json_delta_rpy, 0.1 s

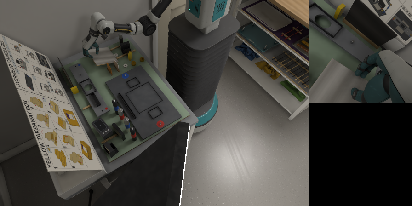R 595 -299 887, -10 1 -100, 99 -8 -10, 27, tips 15 26 124, 23 66 125, 6 70 126, -10 40 66, -21 40 59. Base. Camera 895 738 1948, -31 -42 -85, -80 60 -1

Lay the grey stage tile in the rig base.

{"arm": {"position": {"x": -5.4, "y": 0.2, "z": 7.3}, "rotation": {"roll": -0.4, "pitch": -2.6, "yaw": 0.0}, "grip": 0.12}}
